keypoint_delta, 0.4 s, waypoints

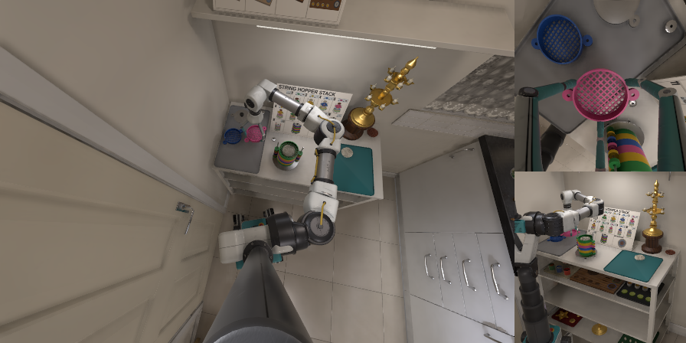R -13 910 565, 0 100 0, 99 0 11, 104, tips 0 -57 199, 51 30 199, -51 30 199. Base. Camera 1014, 0 94 33, 100 0 0

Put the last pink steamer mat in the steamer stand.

R577381450517501537483500459t500525498i467481496m533480496 B500500500
